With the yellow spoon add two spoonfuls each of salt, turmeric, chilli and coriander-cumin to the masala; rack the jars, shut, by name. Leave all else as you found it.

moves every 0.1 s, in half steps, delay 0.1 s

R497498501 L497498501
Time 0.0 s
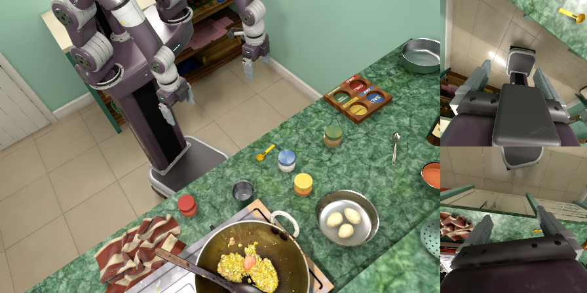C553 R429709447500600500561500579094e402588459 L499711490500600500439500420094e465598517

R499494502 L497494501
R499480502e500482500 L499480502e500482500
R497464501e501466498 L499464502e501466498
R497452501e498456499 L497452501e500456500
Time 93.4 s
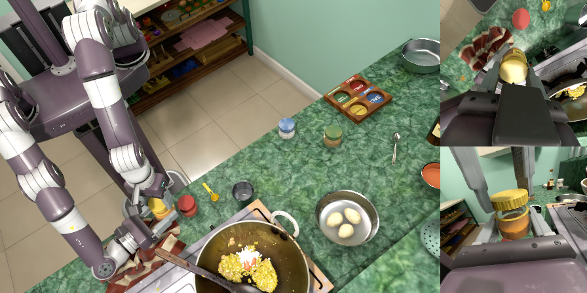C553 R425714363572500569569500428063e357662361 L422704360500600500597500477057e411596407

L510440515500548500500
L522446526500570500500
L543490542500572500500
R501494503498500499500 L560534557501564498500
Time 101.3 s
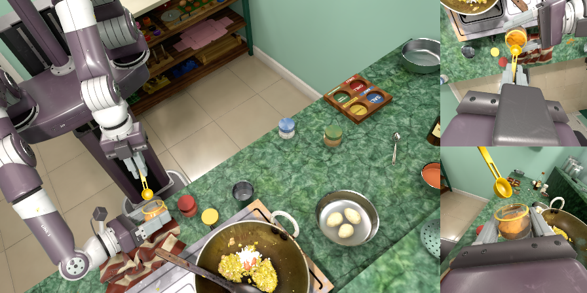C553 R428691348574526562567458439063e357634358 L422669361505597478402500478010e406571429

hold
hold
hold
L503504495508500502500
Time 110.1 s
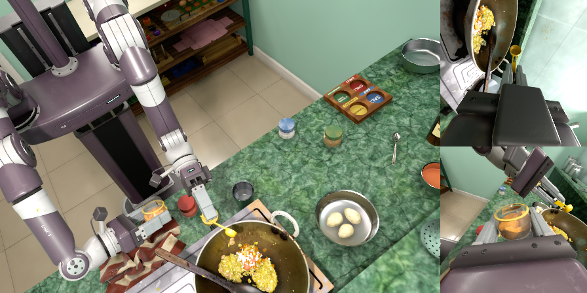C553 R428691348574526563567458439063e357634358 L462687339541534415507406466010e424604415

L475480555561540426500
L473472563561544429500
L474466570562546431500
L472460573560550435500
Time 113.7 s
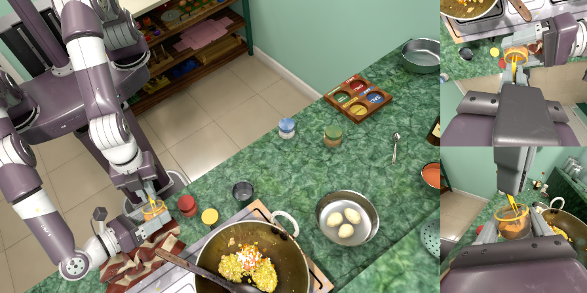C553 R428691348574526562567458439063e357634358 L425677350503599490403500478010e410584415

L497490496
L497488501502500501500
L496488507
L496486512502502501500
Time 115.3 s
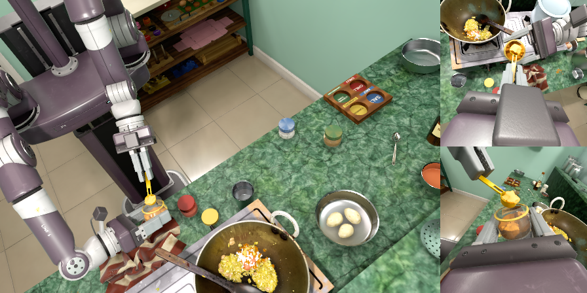C553 R428691348574526562567458439063e357634358 L422678364517561423402500479010e406578434

hold
L497498501498500499500
hold
hold
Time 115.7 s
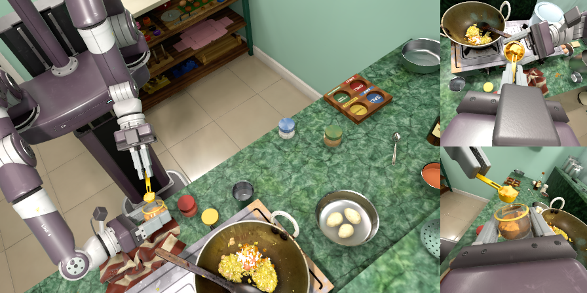C553 R428691348574526562567458439063e357634358 L421678364517559421402500479010e406578434

hold
L509484509500498500500
L521472516500494500500
L549480511500486500500
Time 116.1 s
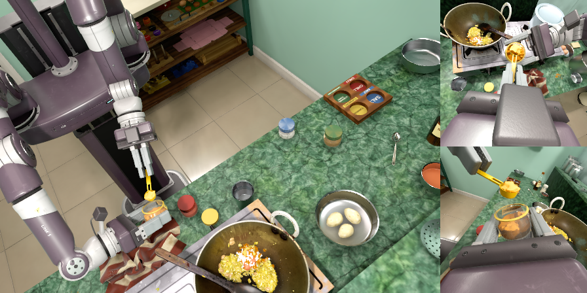C553 R428691348574526563567458439063e357634358 L423675366519559421403500477010e406576437

L578494503500480500500
L595500497500476500500
L599504494500476500500
L591508483497478501500
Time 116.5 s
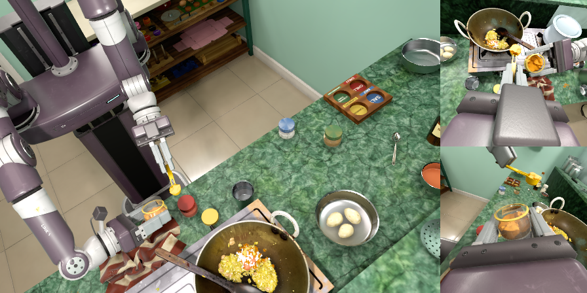C553 R428691348574526562567458439063e357634358 L440674365529559424407499464010e411577436

L584516471496478503500
L571524452494480506500
L558532438493484510500
L546536432490488510500
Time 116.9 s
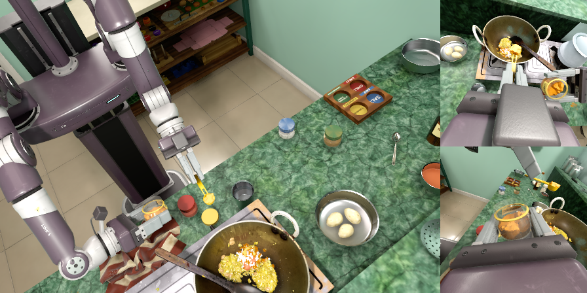C553 R428691348574526562567458439063e357634358 L459680355538558428414493449010e421586427

L541538429489488512500
L534538432483484518500
L526534439475476530500
L511524454461466547500
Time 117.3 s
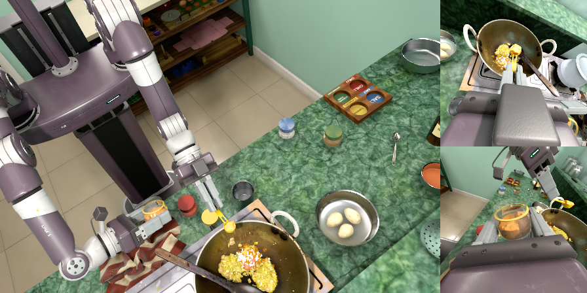C553 R428691348574526562567458439063e357633358 L467689340539554426424474441010e426598417

L497512469448458563500
L489504478441456571500
L489502483442458573500
L495498484442462573500
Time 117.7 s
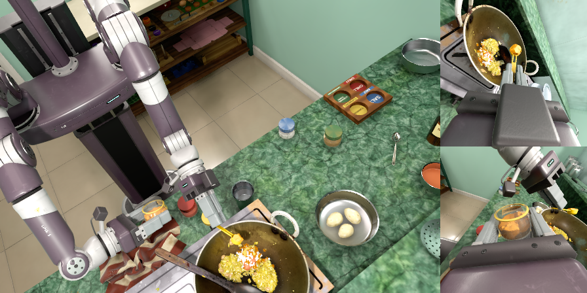C553 R428691348574526562567458439063e357633358 L467691334541542419471421445010e427606413

L500494487441464575500
L504494488442466578500
L507494492442470578500
L509494496439472579500
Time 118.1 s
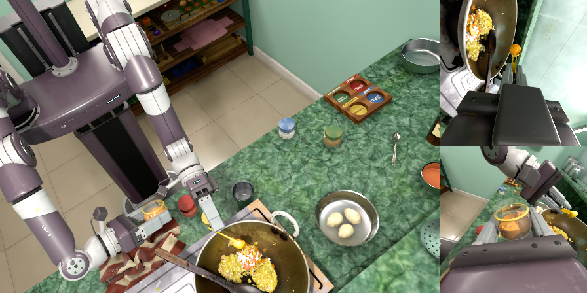C553 R428691348574526562567458439063e357634358 L467690331542530414526405480010e427611411

L513494498439474579500
L517496502439478579500
L518498505440482577500
L517502507447486569500
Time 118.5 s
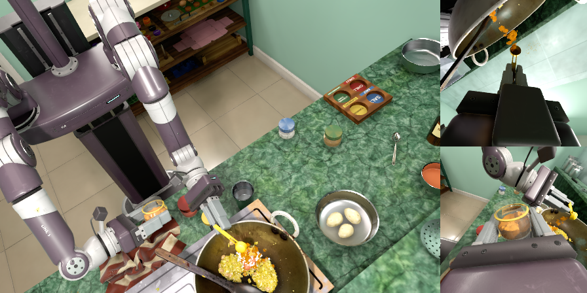C553 R428691348574526562567458439063e357634358 L471689331546513412577446532010e429620410

L514504508456490556500
L508502507473494533500
hold
hold
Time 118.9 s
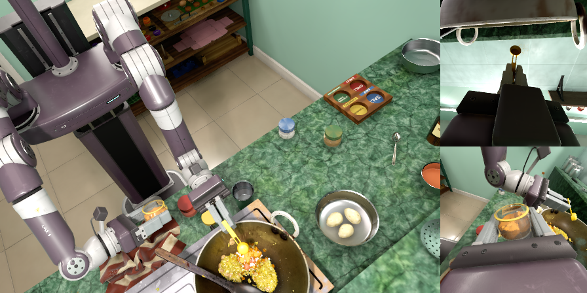C553 R428691348574526562567458439063e357633358 L473690331547506412586476545010e430625410

hold
hold
hold
hold
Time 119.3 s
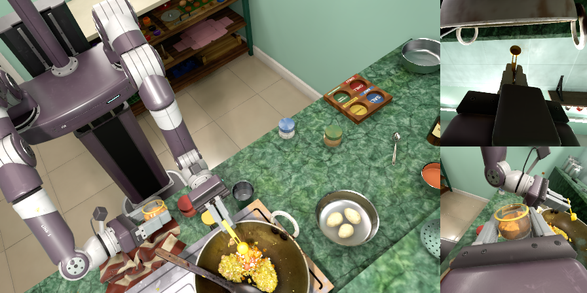C553 R428691348574526562567458439063e357634358 L473690331547506412586476545010e430625410

hold
hold
hold
hold
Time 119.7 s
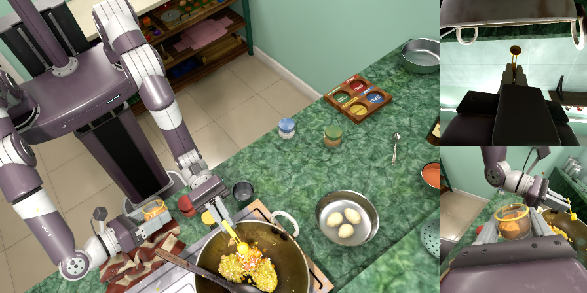C553 R428691348574526562567458439063e357634358 L473690331547506412586476545010e430624410

hold
hold
hold
L485492506523506469500
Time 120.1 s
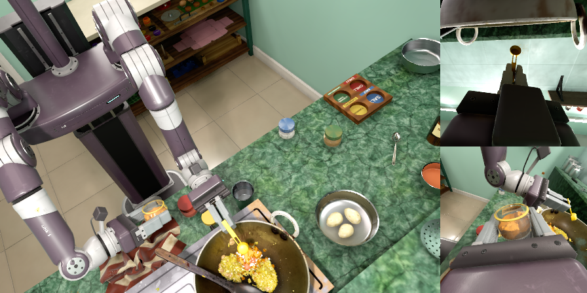C553 R428691348574526562567458439063e357634358 L473690331547506412586476545010e430624410

L474486511549512440500
L468484512559516425500
L466486516563520418500
L469490520564524416500
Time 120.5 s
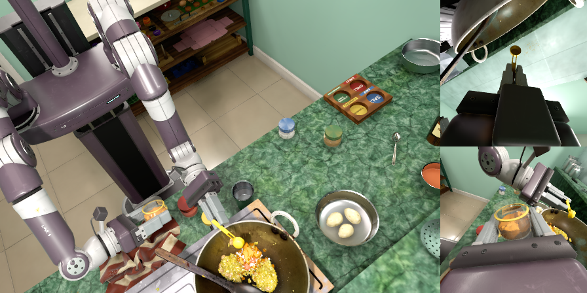C553 R428691348574526563567458439063e357634358 L467688334544520412561422514010e427614412

L474494522563528418500
L479494525562532420500
L481492531559532421500
L482496542548528433500
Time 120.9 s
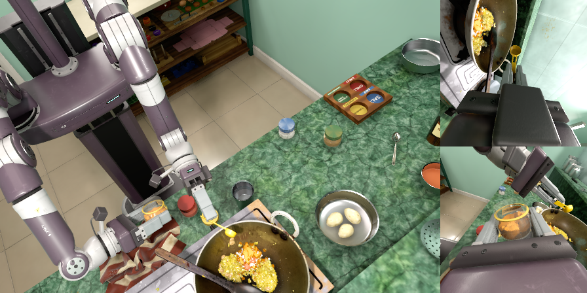C553 R428691348574526563567458439063e357634358 L462687339541535416503407463010e424604415

L480506553538524448500
L479538564529520459500
L475572575524516465500
L475590580521514466500
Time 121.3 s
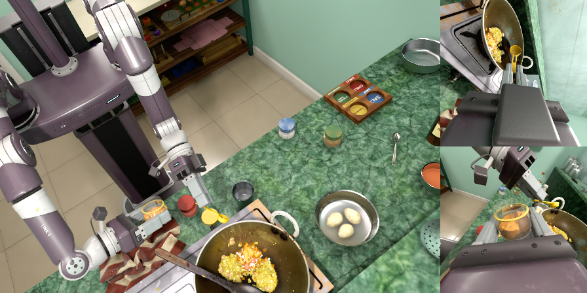C553 R428691349574526562567458439063e357634358 L457695353540541418467424445010e424604417

L477590581521514466500
L476588582523516467500
L475586584523516467500
L475588584523516467500
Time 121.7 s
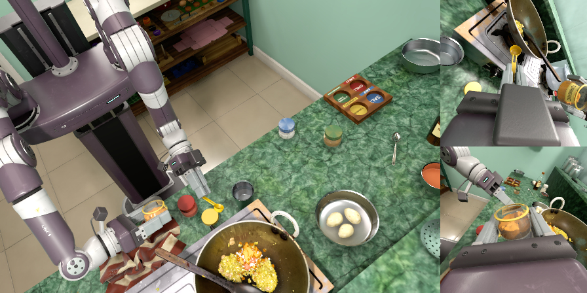C553 R428691348574526562567458439063e357634358 L452715370542545421442446439010e427620416

L475588584523514467500
L476586582522514468500
L476586582523516469500
L475586584524516468500
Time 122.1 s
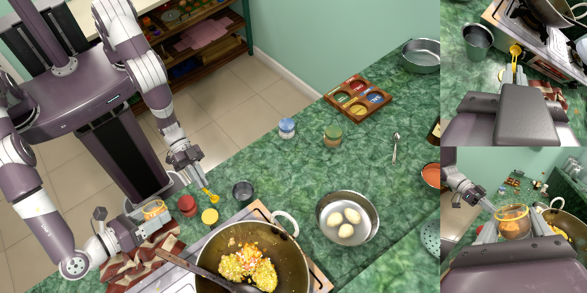C553 R428691348574526562567458439063e357634358 L446735388544548424425473440010e428640419

L477586581523514469500
L485588558521512475500
L493586530518510480500
L498566512511506488500
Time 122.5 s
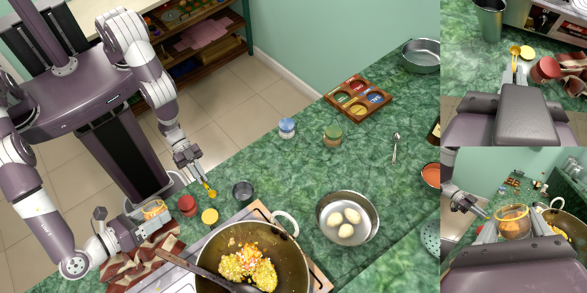C553 R428691349574526562567458439063e357634358 L443754401546550427416498446010e427660424

L500540504504502497520
L499516502502500501500
hold
hold
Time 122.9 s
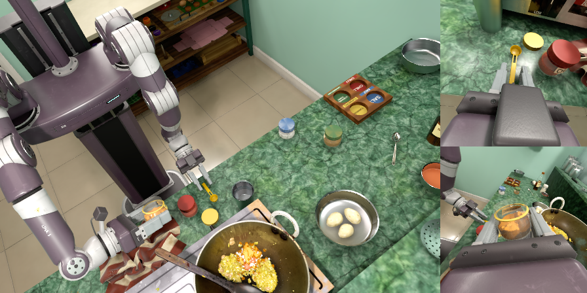C553 R428691348574526562567458439063e357634358 L443760401546551427416500446030e427665425

hold
L499500502
hold
hold
L499476502
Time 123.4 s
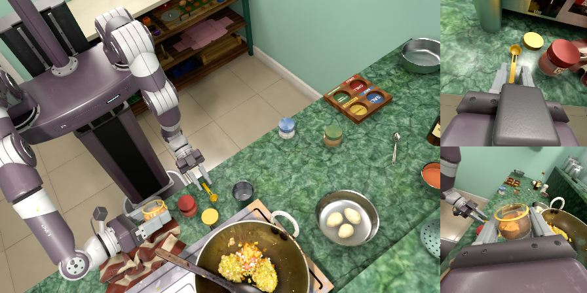C553 R428691348574526562567458439063e357634358 L443760401546551427416500446030e427665425

L504454497504500502500
L522446480514496512500
L538446464526492523500
L542450448537492532500
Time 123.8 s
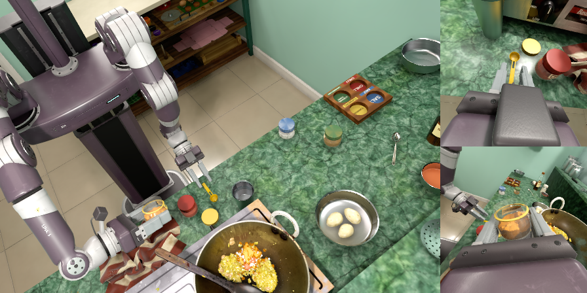C553 R428691349574526563567458439063e357634358 L446751398544559433417499445030e431646420

L534456437544494535540
L512460427549500536540
L489464419549504536540
L477472424550506534516
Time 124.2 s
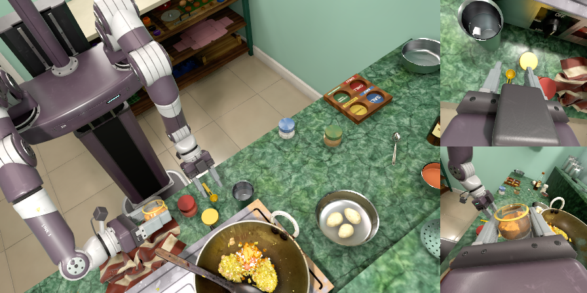C553 R429691348574526562567458439063e357634358 L452743386529584454419496442066e432625415

L475490437549504531500
L482526463547500527500e502536451
L488560489542496523500
L492562502528496515500
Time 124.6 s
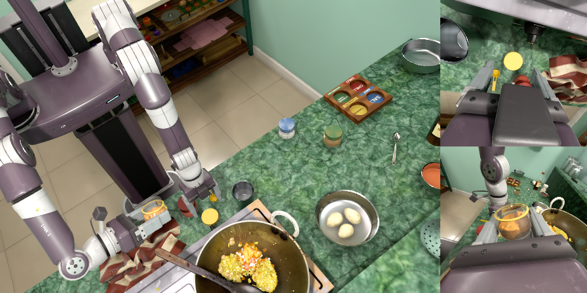C553 R428691348574526562567458439063e357633358 L447745372505599491419499442082e431627404

L496544507
L498520504502500501500
L498504504
hold
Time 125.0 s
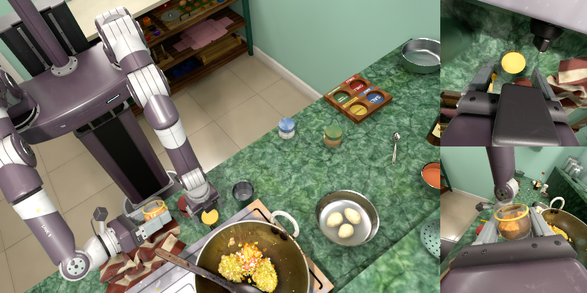C553 R428691348574526562567458439063e357633358 L447753373500600500420500441082e431634403

hold
hold
L499516502
L499536502
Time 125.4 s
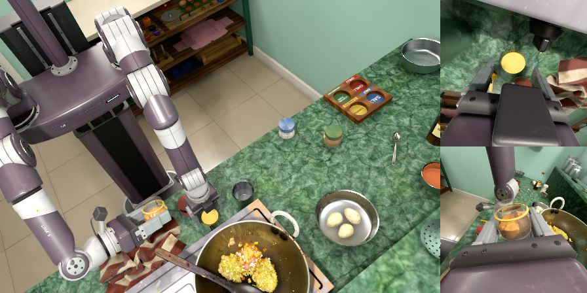C553 R428691348574526562567458439063e357633358 L447754373500600500420500441082e431635403

L498542504
L501534503
L499518502
L499504502
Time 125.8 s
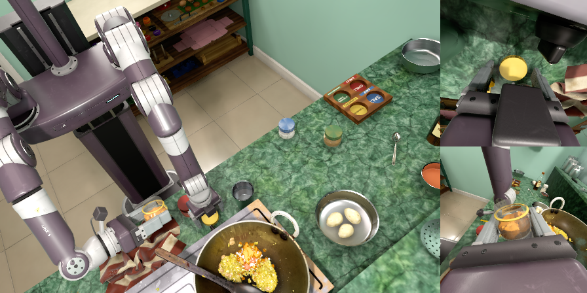C553 R428691348574526562567458439063e357633358 L447762373500600501420500441082e431643403

hold
L498498504500500500468
hold
hold
hold
